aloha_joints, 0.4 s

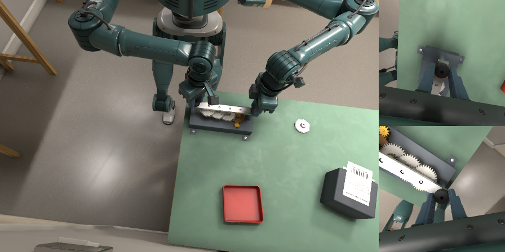R joints 93 9 -89 88 -87 92 -142, 436 32 110, 0 0 -100, 65 -76 0, 27. L joints 100 51 -98 106 96 -88 141, 451 230 110, 1 0 -100, 100 -5 1, 26. Torso joints 367. Base. Camera 815 -4 735, -42 3 -91, -4 100 5
[1.744, 0.897, -1.709, 1.842, 1.667, -1.539, 2.455, 0.24, 1.624, 0.159, -1.555, 1.537, -1.521, 1.598, -2.471, 0.24, 0.367, 0.000, 0.000, 0.000]

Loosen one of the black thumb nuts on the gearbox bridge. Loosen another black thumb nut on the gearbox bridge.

[1.743, 0.898, -1.701, 1.840, 1.671, -1.546, 2.854, 0.35, 1.620, 0.159, -1.546, 1.534, -1.525, 1.605, -2.845, 0.34, 0.367, 0.000, 0.000, 0.000]
